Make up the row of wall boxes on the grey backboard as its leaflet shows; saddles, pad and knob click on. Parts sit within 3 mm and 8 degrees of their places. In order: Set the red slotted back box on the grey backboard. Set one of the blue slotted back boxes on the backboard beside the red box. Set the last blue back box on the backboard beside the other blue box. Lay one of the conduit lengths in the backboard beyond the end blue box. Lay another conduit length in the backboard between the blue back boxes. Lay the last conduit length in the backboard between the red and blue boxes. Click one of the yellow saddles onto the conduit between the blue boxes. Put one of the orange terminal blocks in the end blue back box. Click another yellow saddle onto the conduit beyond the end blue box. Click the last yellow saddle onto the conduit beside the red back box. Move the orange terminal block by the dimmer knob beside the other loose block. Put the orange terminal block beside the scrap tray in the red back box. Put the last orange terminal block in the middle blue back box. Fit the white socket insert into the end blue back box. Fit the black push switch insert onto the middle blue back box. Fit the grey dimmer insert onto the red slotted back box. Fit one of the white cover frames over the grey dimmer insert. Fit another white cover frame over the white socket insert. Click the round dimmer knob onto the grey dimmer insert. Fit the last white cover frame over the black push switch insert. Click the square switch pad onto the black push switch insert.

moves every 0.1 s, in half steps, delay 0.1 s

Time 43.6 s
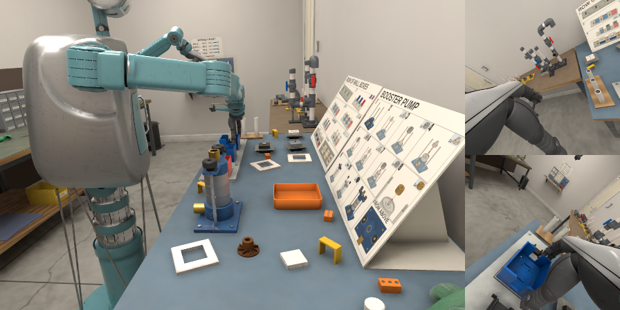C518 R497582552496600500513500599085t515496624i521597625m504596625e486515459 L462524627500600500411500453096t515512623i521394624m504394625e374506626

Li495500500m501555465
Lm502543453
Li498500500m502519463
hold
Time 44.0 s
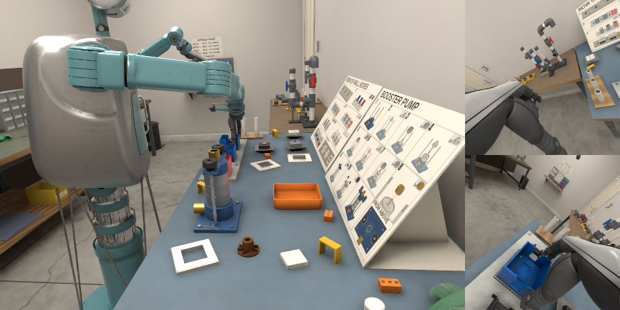C518 R497582552496600500513500599085t515497624i521597625m504596625e486515459 L462524627500600500411500453072t515512623i516396624m505453586e374506626

hold
hold
hold
hold
Le504510498
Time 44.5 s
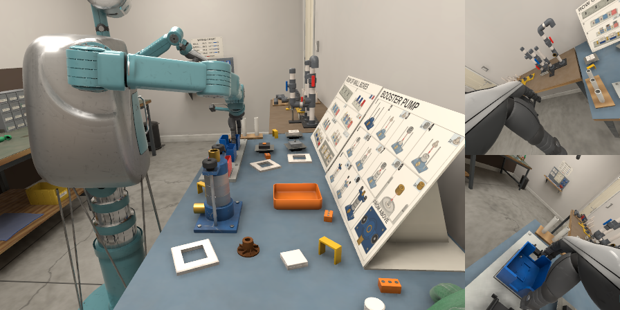C518 R497582552496600500513500599085t515497624i521597625m504596625e486515459 L462524627500600500411500453072t515512623i516395624m506456575e374506626

hold
Le510514500
hold
Lt500499500i500501500e513518500
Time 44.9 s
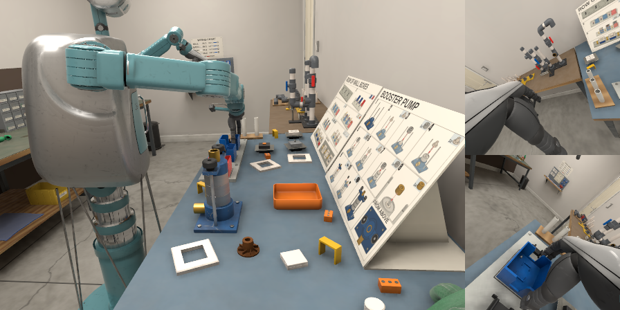C518 R497582552496600500513500599085t515497624i521597625m504596625e486515459 L462524627500600500411500453072t515512623i516395624m506456575e376509626

R500484500 L506508505497500497500t500494501i499506501
R498464499e505474497 L515522510489500494500t500488501i499511501e505526497
R502446494500506500500e510458488 L529542515481502492500t500485501i500515501
R506436487500516500500e512448479 L538554520476502488500t500487500i500514500
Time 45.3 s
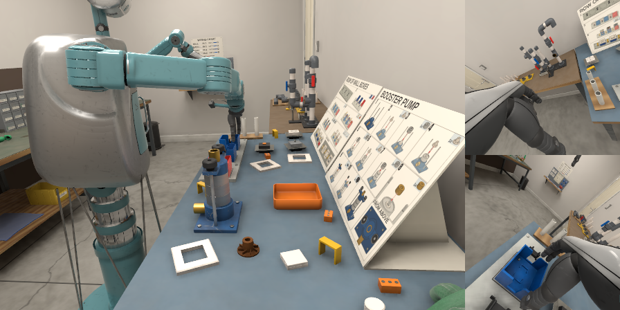C518 R497575552496600501514500599085t515497624i521597625m504596625e487510458 L465529628503600493411500454055t515501624i515406625m506456575e377513626

R509444469500522500500e514450463 L544564522473502486500t500488500i500513500
R513458449500524500500e515456446 L549572522468502485500t500487500i500513500
R520476424500526500500e516464429 L550578514467502484500t500486500i500513500
R527482406500532500500 L547582505467502481500t500488500i500511500
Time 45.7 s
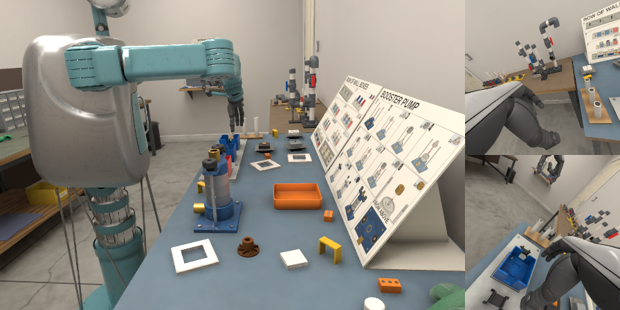C518 R500566541497600501531500595085t515497624i521597625m504596625e490501447 L475543632513595471410498456031t515486624i515422625m506456575e378517625

R530488396497536500500 L540584489467502481500t500491500i500505500
R530488393497536500500 L533582475467502484500t500499500i500504500
R530490393498536499500 L527582463467502484500t500498500
R530490393498536499500e489486409 L522580454467502484500t500497499i500505499m500500499
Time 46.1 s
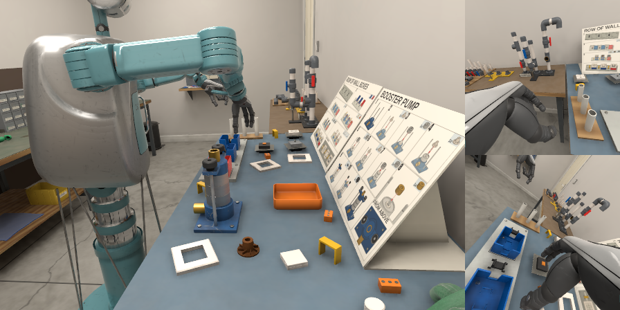C518 R506563519498600502555500584085t515497624i521597625m504596625e491497427 L483560626523583449409499458021t515479624i515429625m506456575e380529622

R530488393497536500500e483484412 L519574448467502484500t500501500i499500500
R530488393497536500500e478488416 L519568448468502485500t500497500i500503500
R531490391498536499500e472492413 L518558453473502486500t501488498i502511498m500500498
R531490391498536499500e468494418 L515546458479502488500t500499500i501500500m500500501
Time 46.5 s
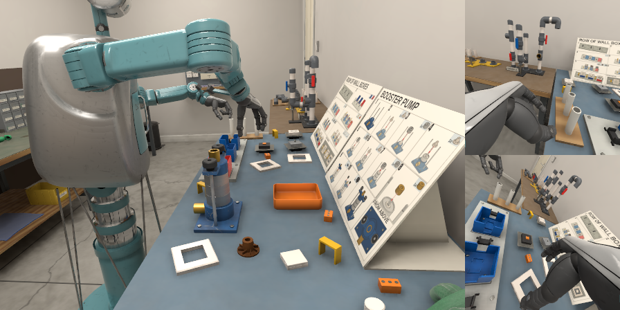C518 R513561496499600502575500566085t515497624i521597625m504596625e486495408 L487574615530566431409499459015t516475624i516433625m506456573e383544614

R530490393497536500500e466496427 L513534467483502492500i500496500m500500501
R530490393497536500500e462498429 L512524476487500494500
R530488393498536499500e459498433 L508514483493500497500i499497501
R528490394498536499500e458500438 L503510490
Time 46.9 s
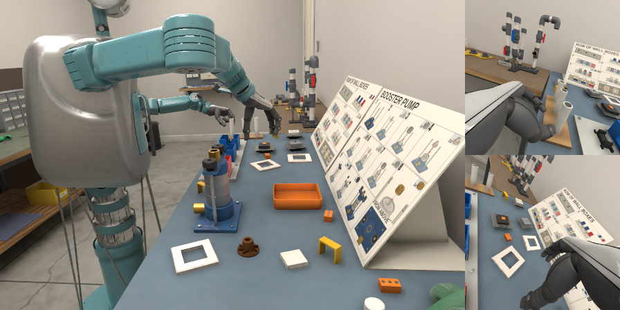C518 R518559476500600501588500547085t515497624i521597625m504596625e480495396 L490579610533558425408500460018t515476624i516430625m506456574e385550610

R525490405498532499500e460498447 L502504494
R524492419500528500500 L500504497
R518492440500520500500
R513496459497514500500 L500500500
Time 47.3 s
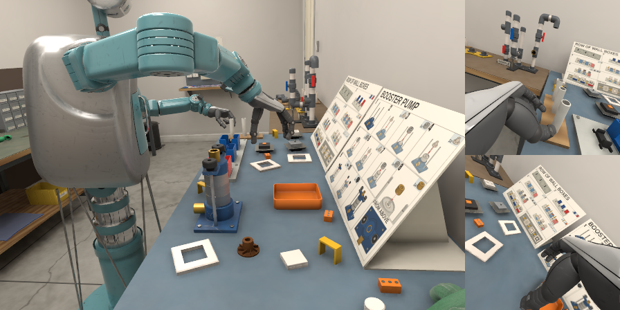C518 R524557456500600501597499525085t515497624i521597625m504596625e471495383 L490580608533557425408500460018t515477624i515429626m506456574e385552609

R508498478497508500500
hold
hold
hold
L503508490
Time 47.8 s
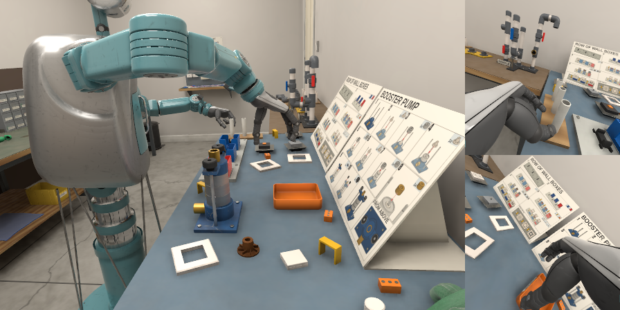C518 R525557453500600500598500522085t515497624i521597625m504596625e470495382 L490580608533557425408500460018t515477624i515429626m506456574e385551609

L508514481
L510518475
L510518475
L509516479
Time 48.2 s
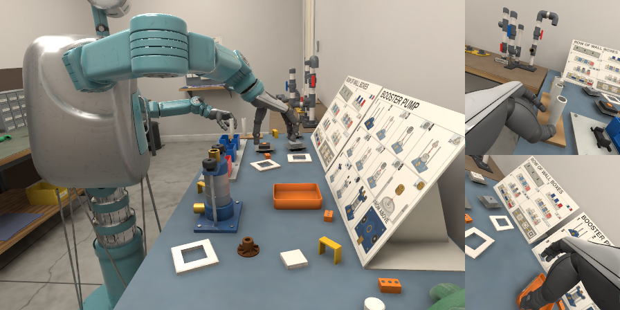C518 R525557453500600500598500522085t515497624i521597625m504596625e470495382 L492583604533557425408500460018t515477624i515429626m506456574e386553608

L507512485t500497500i500504499
L506508489t500495500i500506499
L503506493i500506500
Lt500496500
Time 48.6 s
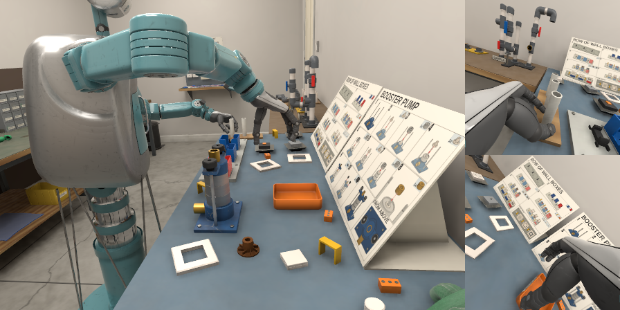C518 R525557453500600500598500522085t515497624i521597625m504596625e470495382 L493585601533557425408500460012t515473624i515434625m506456574e387555606

Lt500496500i500504500
Li500505500
Lt500497500i500505500
Lt499500500i500501500
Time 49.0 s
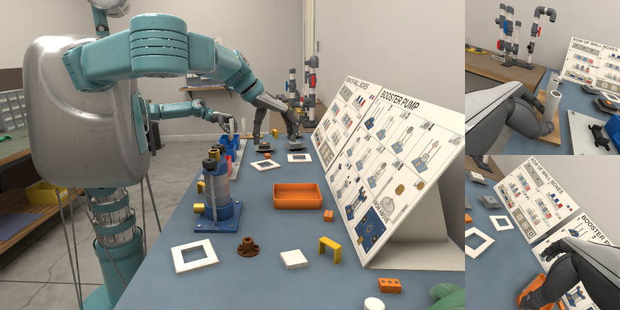C518 R525557453500600500598500522085t515497624i521597625m504596625e470495382 L493586601533557425408500460008t515470624i515438626m506456574e387555606

Lt500494498i501506498m500500499
Lt501488497i502511496m500500497
L500490500t501484495i502514495
L500470500m500500497
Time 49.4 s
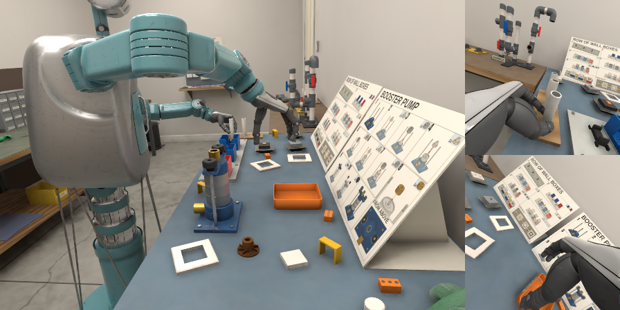C518 R525557453500600500598500522085t515497624i521597625m504596625e470495382 L493585601533557425408500460006t515469624i516439625m506456573e387555606

L500460500503502500500i502514495m500500497
L500466500504502501500t502485496m500500497
L501472498510502500500m500500497
L500472497519504502500m500500497
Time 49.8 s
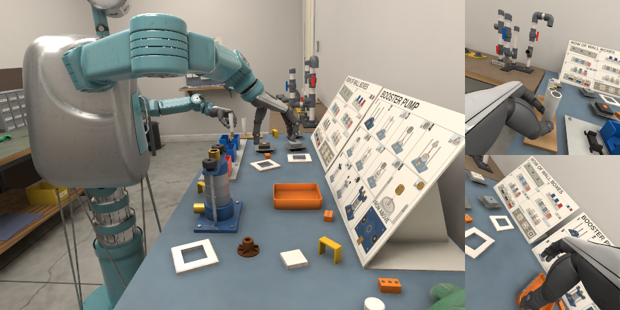C518 R525557453500600500598500522085t515497624i521597625m504596625e470495382 L493578601532560427408501461006t515469624i515439625m507456569e386551609

L501470496526508503500
L502468494532510505500t502485495m500500497
L502466488533510506500
L501466486536510506500m500500497
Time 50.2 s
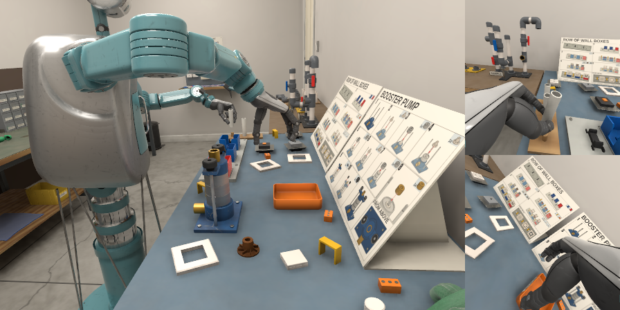C518 R525557453500600500598500522085t515497624i521597625m504596625e470495382 L493573600526574438406505467006t515468624i515439625m507456566e386546613

L502468478537510504500
L503474474536510506500
L502480468535510505500m500499499
L502484466535510505500
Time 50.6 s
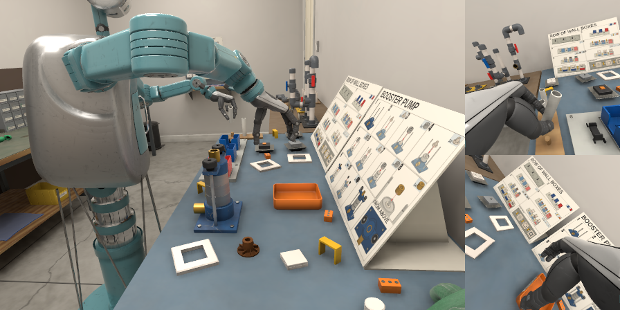C518 R525557453500600500598500522085t515497624i521597625m504596625e470495382 L493567596518590461403510477006t515468624i515439625m507456564e390539618

L502490463536510506500
L503492461536510506500
L503496461535510505500
L503498461536510503500
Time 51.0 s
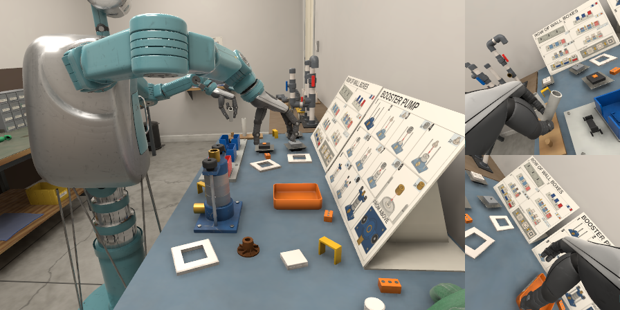C518 R525557453500600500598500522085t515497624i521597625m504596625e470495382 L494565589513598485402511486006t515468624i515439625m507455563e397539618

L503500461537510504500
L503500461536510506500
L503500461536510506500
L501500460536510506500
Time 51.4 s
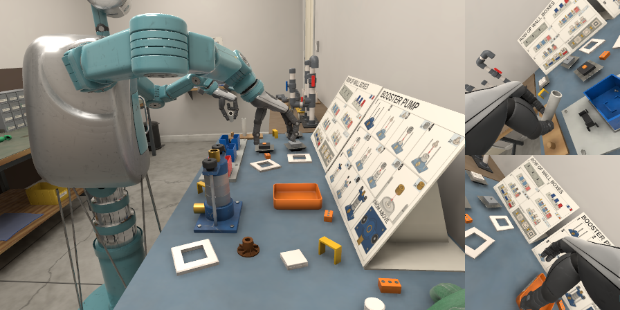C518 R525557453500600500598500522085t515497624i521597625m504596625e470495382 L494565582509599511401510496006t515468624i515439625m507455563e407542614

L502502463536510506500
L502508466535510505500
L501518470535510505500
L499528479535510505500
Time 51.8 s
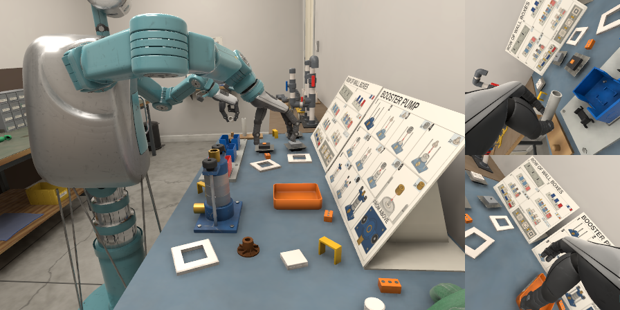C518 R525557453500600500598500522085t515497624i521597625m504596625e470495382 L494567575507593535400506506006t515468624i515439625m507455563e417545608

L500528487532510505500
L501526493527508504500
L501522496520506503500
L500518497514504501500
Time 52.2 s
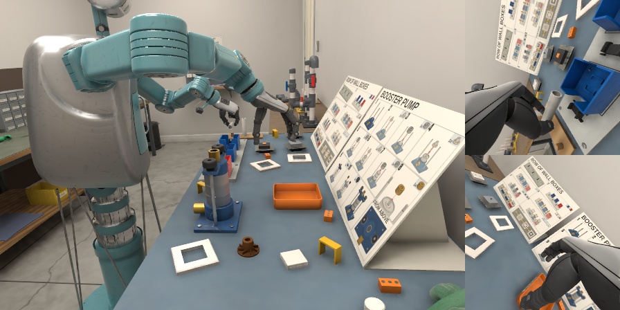C518 R525557453500600500598500522085t515497624i521597625m504596625e470495382 L494572574507584553401501512006t515468624i515439625m507455563e420547605

L498512499510502500500
L500512500
L500510500
hold
